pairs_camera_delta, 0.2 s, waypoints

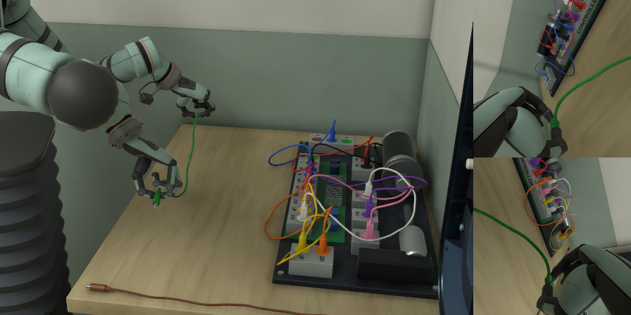R -136 75 1167, 1 100 1, 100 -1 -7, 2, tips 15 27 90, 15 48 92, 5 37 56. L -87 -94 1553, 9 68 72, -100 9 4, 3, tips 15 -27 90, 16 -48 92, 6 -37 55. Base. Camera 1484, 1 -92 -40

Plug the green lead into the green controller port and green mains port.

R: position x=+13 y=-29 z=+5 rotation rx=+8.5 ry=+2.0 rz=-0.7 grip=-2 thumb thumb_x=+2 thumb_y=+19 thumb_z=-11 index index_x=+4 index_y=-18 index_z=-12 middle middle_x=+0 middle_y=+0 middle_z=-2 | L: position x=+1 y=-16 z=-23 rotation rx=-8.5 ry=-1.8 rz=-2.4 grip=-2 thumb thumb_x=+2 thumb_y=-16 thumb_z=-9 index index_x=+3 index_y=+16 index_z=-11 middle middle_x=+0 middle_y=-1 middle_z=-2 | base forward=+0 left=+0 turn_left=+0.0
